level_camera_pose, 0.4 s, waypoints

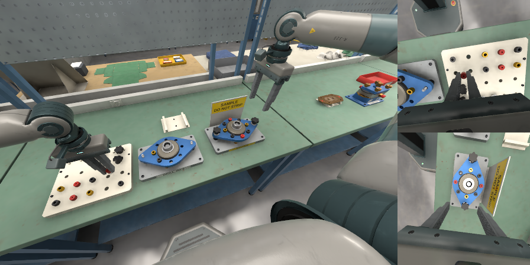R 260 334 482, 0 100 0, -32 0 95, 84. L -350 475 237, 0 100 0, -95 0 -32, 17. Base. Camera 528, 0 74 67, 100 0 0
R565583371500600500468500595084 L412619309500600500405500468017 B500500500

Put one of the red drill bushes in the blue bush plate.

R565584371 L452611317500600500405500468000
